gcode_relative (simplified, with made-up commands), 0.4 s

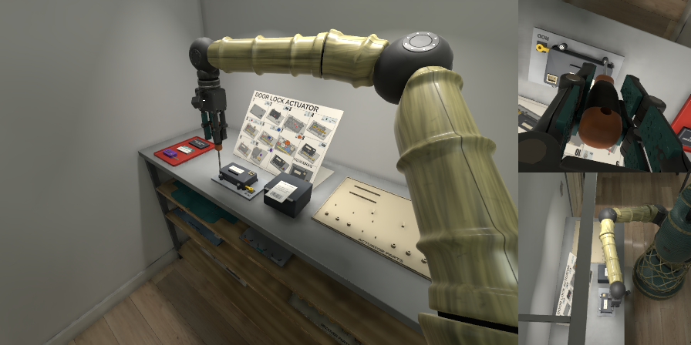R 820 10 200, 0 -1 -100, 74 67 0, 31. Base. Camera 138 -16 491, 82 -14 -55, -17 -98 0

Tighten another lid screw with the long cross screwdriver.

G91 G1 X0.4 Y4.2 Z-4.7 A-0.1 B-0.5 C-29.7 S0.3
